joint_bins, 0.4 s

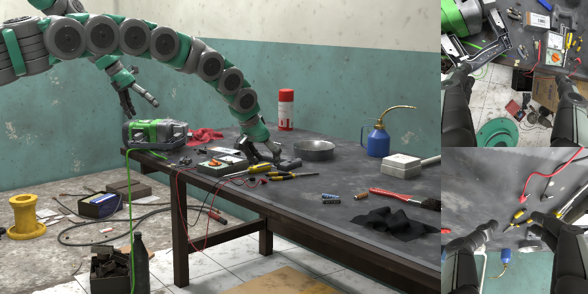R joints -5 26 5 9 11 13 -114, 951 -218 87, 50 10 -86, -19 98 0, 51, tips 0 -35 146, 12 33 147, -12 33 147. L joints 7 16 4 20 32 10 64, 807 247 192, 46 -25 -85, 12 -93 34, 126, tips 0 76 145, 12 -74 147, -12 -74 147. Camera -92 -1377 530, 58 77 -25, 80 -61 -1

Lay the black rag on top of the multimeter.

131 123 143 142 175 104 85 102 128 128 128 128 128 128 128 128 128 128 128 128 128 128 128 128 254 128 128 128 128 128 128 128 128 128
